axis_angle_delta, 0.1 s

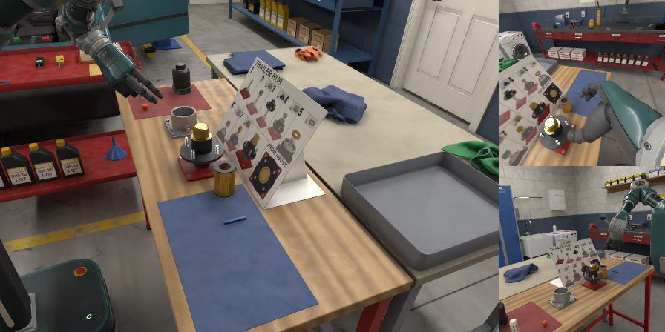R 434 -168 271, 63 -6 -77, -8 -100 2, 75, tips 15 2 124, 24 91 125, 6 92 125, -10 40 66, -22 39 60. Base. Camera 237 -1024 633, 41 71 -57, 88 -47 4

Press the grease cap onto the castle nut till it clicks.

position: 0.0 0.1 0.0; gripper: 7.6; thumb: 0.0 0.0 0.0; index: 0.0 0.0 0.0; middle: 0.0 0.0 0.0; ring: 0.0 0.0 0.0; little: 0.0 0.0 0.0
base: 0.0 0.0 0.0
